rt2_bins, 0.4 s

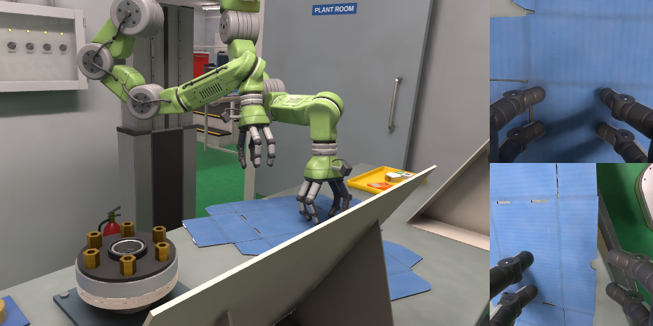R 411 -58 993, 29 -13 -95, -87 38 -31, 69, tips 18 -43 147, 18 43 147, -18 43 147, -18 -43 147. L 617 -34 900, 16 -7 -99, -39 -92 0, 49, tips 18 33 147, 18 -32 146, -18 -33 145, -18 32 145. Base. Camera 1057 -809 1269, -65 71 -27, 73 68 5

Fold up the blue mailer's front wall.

0 114 129 120 128 127 129 145 128 134 128 128 120 127 128 120 127 128 136 127 107 134 127 128 128 128 154 128 128 128 128 128 128 128 128 129 128 129 129 128 128 128
